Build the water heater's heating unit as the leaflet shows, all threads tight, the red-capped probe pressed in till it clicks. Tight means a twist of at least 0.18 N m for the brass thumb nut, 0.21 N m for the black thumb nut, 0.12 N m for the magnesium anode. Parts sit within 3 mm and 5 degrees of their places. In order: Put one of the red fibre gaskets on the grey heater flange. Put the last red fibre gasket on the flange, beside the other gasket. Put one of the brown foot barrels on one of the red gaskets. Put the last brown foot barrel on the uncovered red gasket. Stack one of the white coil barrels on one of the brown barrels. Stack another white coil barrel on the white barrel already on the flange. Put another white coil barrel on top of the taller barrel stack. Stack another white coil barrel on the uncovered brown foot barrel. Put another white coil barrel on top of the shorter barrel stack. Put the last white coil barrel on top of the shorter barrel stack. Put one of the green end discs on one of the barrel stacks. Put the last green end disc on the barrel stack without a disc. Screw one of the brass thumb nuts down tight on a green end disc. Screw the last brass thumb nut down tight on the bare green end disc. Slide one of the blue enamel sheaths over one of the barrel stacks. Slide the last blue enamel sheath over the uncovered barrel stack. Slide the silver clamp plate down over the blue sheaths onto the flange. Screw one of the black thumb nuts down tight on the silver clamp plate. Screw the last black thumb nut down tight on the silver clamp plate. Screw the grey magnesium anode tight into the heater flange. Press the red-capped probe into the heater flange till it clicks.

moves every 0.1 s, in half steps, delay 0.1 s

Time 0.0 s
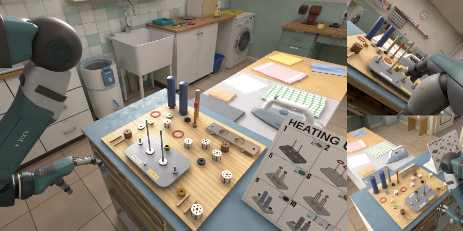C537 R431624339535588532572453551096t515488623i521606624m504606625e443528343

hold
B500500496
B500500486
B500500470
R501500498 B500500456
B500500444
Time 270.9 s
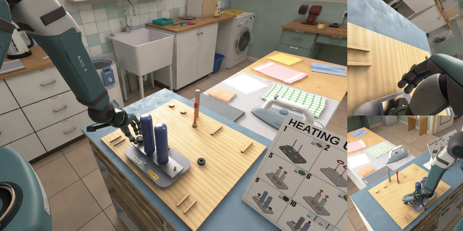C537 R460633392529596496512500599035t515521625i523571626m506570625e431498341

R575502480502520500500
R566502508
R525502531500500500500
R470500536498488500500
R433500520500482500500
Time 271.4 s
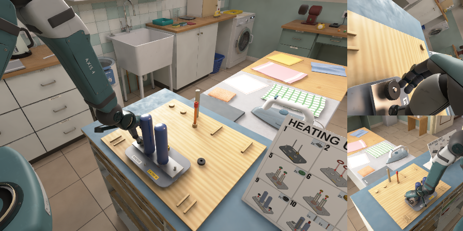C537 R469634391529596495520500598033t516523624i523571626m506571625e436499340

R439498489
R471498466500498500500t504506500
R530500462500512500500t501502500
R576500478500520500500
R566502508
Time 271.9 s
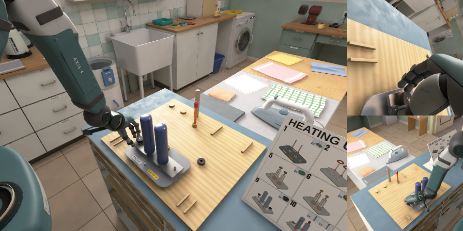C537 R461634389529595496515500599035t516523624i523571626m507575626e432498340

R525502531500500500500
R468500535500488500500
R433500520500484500500
R439498489500488500500
R471498466500498500500t503506500
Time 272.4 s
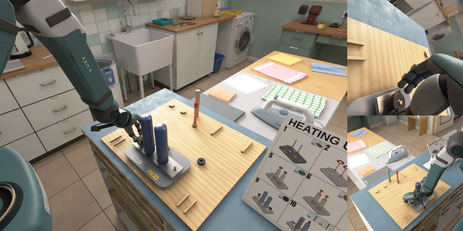C537 R462634393529596496514500599038t512518625i523571626m506571625e433499342

R532500465500512500500t501502500
R576502478500520500500
R566502508
R525502531500500500500
R470500536500488500500
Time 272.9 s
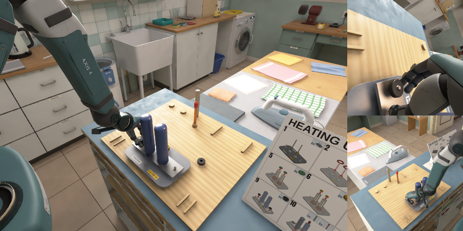C537 R468634389528596494521500598034t515523624i524572626m506571625e436499340

R433500520500484500500
R439498489500488500500
R471498466500498500500t504506500
R530500462500512500500t501502500
R576502478500520500500
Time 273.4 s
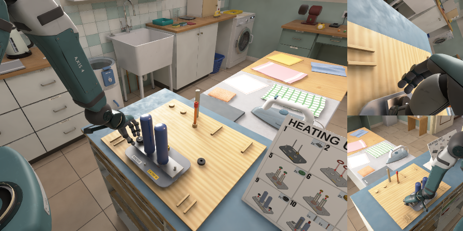C537 R459634390529596496513500599033t515522625i523571626m506570625e431498341

R566502508
R525502531500500500500
R470500536500488500500
R439500522500484500500
R464500497500494500500
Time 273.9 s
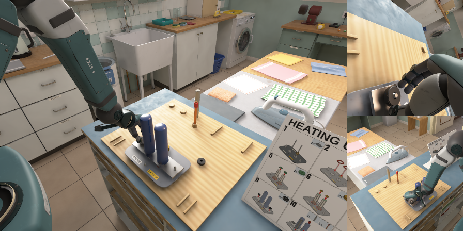C537 R466634393529596495517500599035t513521625i523571626m506571625e435500341

R506498483502504500500t504506499
R521500483500508500500t502505499
Rt500502500
R500500498500500500500t499500500
hold
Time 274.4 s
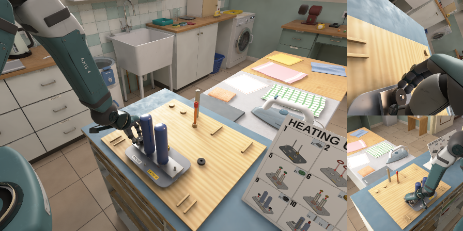C537 R464634391529596495517500599032t516524624i523571626m506570625e434499341

R497500497t500499500
R475500492500496500500
R463498484500494500500
R509500482500504500500
R565502485500516500500
